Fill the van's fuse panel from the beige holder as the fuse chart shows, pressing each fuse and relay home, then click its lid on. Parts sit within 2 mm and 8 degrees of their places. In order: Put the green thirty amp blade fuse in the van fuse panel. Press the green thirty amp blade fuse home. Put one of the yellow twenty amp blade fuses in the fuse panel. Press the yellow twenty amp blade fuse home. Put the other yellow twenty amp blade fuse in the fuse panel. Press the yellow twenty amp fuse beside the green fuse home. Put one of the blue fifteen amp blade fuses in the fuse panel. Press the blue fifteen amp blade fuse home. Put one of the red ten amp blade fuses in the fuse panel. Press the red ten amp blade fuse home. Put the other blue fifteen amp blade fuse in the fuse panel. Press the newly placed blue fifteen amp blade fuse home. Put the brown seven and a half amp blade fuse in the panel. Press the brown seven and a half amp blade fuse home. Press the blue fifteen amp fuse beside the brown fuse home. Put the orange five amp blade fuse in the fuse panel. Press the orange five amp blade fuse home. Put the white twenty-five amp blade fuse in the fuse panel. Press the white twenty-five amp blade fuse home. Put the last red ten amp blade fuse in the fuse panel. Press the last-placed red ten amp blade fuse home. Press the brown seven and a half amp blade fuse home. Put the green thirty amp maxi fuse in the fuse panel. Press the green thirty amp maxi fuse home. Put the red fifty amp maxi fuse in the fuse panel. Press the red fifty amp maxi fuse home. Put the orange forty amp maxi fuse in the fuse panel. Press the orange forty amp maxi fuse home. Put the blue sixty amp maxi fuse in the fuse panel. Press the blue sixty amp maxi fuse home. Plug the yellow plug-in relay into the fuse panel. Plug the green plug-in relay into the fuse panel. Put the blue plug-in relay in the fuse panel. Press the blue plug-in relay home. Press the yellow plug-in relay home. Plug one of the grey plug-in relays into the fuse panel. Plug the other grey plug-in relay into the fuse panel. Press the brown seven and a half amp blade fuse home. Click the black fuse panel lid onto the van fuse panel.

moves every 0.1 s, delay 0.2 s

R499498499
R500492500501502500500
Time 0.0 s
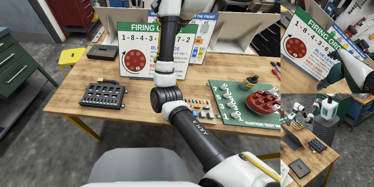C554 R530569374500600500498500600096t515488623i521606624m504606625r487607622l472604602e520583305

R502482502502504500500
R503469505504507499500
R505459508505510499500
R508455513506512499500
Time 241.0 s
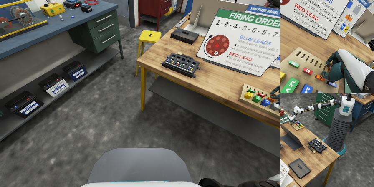C554 R680622337489599506560502580015t515526624i515568625m506544575r490541565l478539559e615578256

R498480499
R498477498
R498479497
R498486497
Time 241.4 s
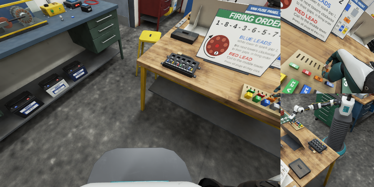C554 R680617338489599506560502580015t515526624i515568625m506544575r490541566l479539560e616577256

hold
R498498499
hold
hold
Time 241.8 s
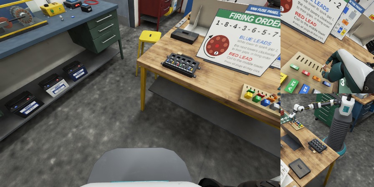C554 R680613337489599506560502580015t515526624i515568625m506544575r490541566l479539560e617575256

R497498499499500497500
R496498499498500495500
R496498499497500493500
R497497499496500493500
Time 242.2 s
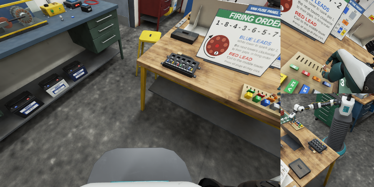C554 R680613338492600505560501580015t515526624i515568625m506544575r490541566l479539560e617575255

R497498499496500494500
R497498499498500496500
R498499498499500498500
hold
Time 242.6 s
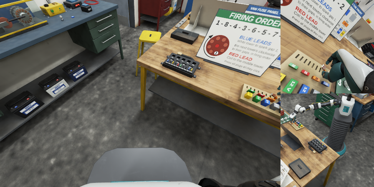C554 R680613338500600500560500580015t515526624i515568625m506544575r490541566l479539560e616577255

hold
hold
R497500499498500498500
R496501500496500495500
R496503500495500494500
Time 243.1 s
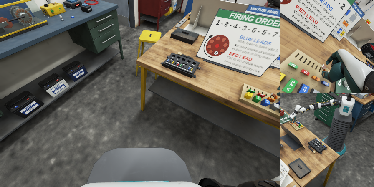C554 R680613338500600500560500580015t515526624i515568625m506544575r490541566l479539560e616577255

R496503500494501494500
R496506500494501494500
R496509500495500494500
R498513499
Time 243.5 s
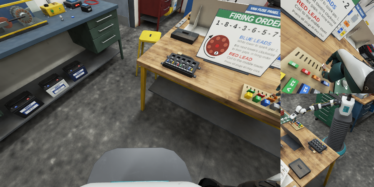C554 R679615338508599492561502580015t515526624i515568625m506544575r490541566l479539560e613581258

R498515499
R499512498
R498509499
hold
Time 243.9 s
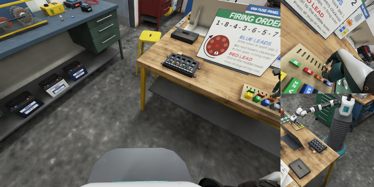C554 R679621338512599489560502580015t515526624i515568625m506544575r490541566l479539560e612584259

R498500499
hold
Rt500505500i500496500
R499499498
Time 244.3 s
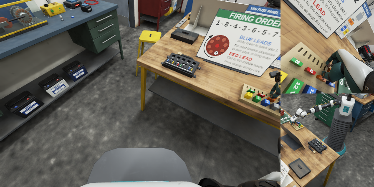C554 R679623338512599489560501580015t515526624i515567625m506544575r490541566l479539560e612585259

hold
Rt500504500i501495500
Rt500504500
Rt500504500i501495500
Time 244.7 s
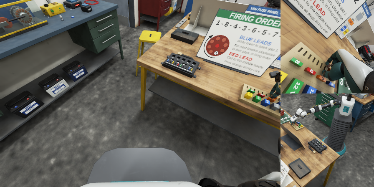C554 R679623338512599489560501580009t515530624i515565625m506544575r490541566l479539560e612585259

Rt500504500i501494500
Rt500504500
Rt500504500i501494500
Rt499504500i500494500
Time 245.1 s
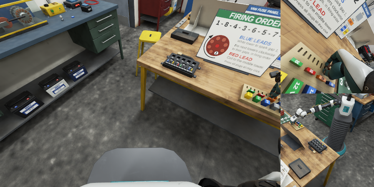C554 R679622338513599489560501580002t515535624i516561626m506544575r490541566l479539560e612585259

Rt499504500i500493499
Rt500504500i501494499
Rt501502500i501495499m500500499
Rt501505498i502491497m500500498r500500498l500500499
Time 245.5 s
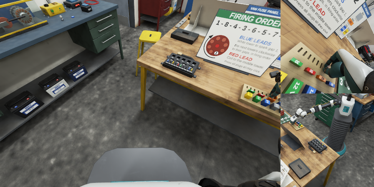C554 R679622338513599489560501580000t515540624i516554626m506544575r490541566l479539560e612585259

Rt501508497i502488496m500500497r500500497l500500497
Rt501509497i502488496m500500497
Rt500504499i500495499m500500497r500500497l501500497
Ri500495498m500500497r500500497l501501498
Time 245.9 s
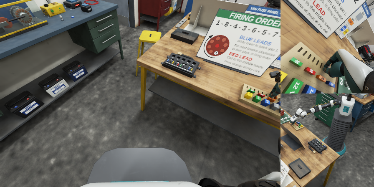C554 R679623338512599489560501580000t515541624i517551626m506544572r490541564l478539558e612585259

Rt501507498i501494498m500500497r500501498
R500498498503500504500t501507498i501495498m500500499
R501497497506500508500t501505499i501498499m500500501r500500501l500499501
R502497496508500511500i500498499m500500503r500500502l500499502
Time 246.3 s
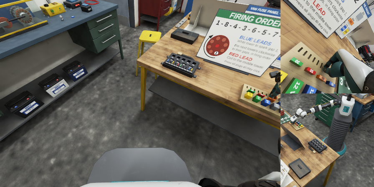C554 R679623338512599489560502580000t514540625i517550625m506544569r490541561l479540555e612584259

R502497496509500511500t501504499i499500500m500500503r500499503l500499503
R502496496509500512500t500504499i499501500m500500503r500500503
R502496496509500511500i500499500m500500503l500500502
R500497497506500507500t501510497i501493498m500500499r500500499l500500499
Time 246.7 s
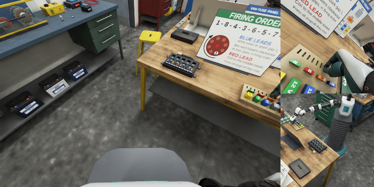C554 R680623338497600500560502580000t515539625i517551625m506544571r490540564l479539558e615580257

Rt501506498i501497499m500500499
R498499498t501507498i501495498m500500498r500500498
Rt501506498i501496498m500500498
Rt501501499i500499499m500500499
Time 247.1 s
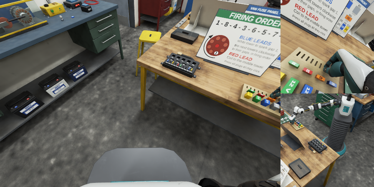C554 R680622337488599506560502580000t515541625i517552626m506544572r490540564l478539557e615578256

Rt500492500i499509501m500500502r500500502l501500501
Rt500485500i498515500m500500504l501500502
Rt500485500i498514500r500500502
Rt500491500i499511500r500500502l500500502
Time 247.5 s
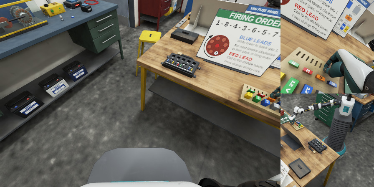C554 R680623337489599506560502580000t515538624i516556626m506544572r490540564l479539558e615578256

Ri499504500l500500501
hold
R498497498
R498495498
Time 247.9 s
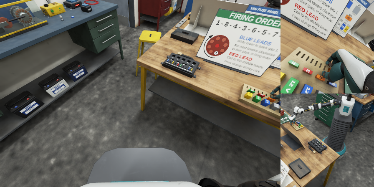C554 R680623337489599506560502580015t515526624i515568626m506544574r490540566l479539560e615578256

R498492498
R498487499
R498482499
R498478498
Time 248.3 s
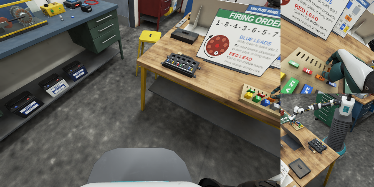C554 R680622337489599506560502580015t515526624i515568626m506544574r490540566l479539560e616578256

R498476498
R498482498
hold
hold
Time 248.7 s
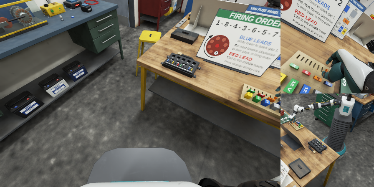C554 R680614337489599506560502580015t515526624i515568626m506544574r490540566l479539560e617575255

hold
hold
R498493498
R498489498
R498487498
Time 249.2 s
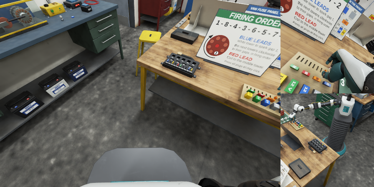C554 R680613337489599506560502580015t515526624i515568626m506544574r490540566l479539560e617575255

R498490498
R498493498
hold
hold
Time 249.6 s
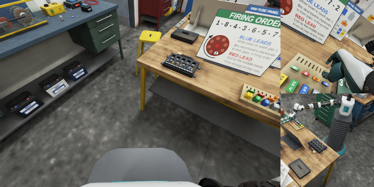C554 R680609337489599506560502580015t515526624i515568626m506544574r490540566l479539560e617573256

hold
Rt500499500i500502500
Rt500492502i500511502
Rt500478502i500525502
Rt500469499i500532498
Rt501471497i501525496
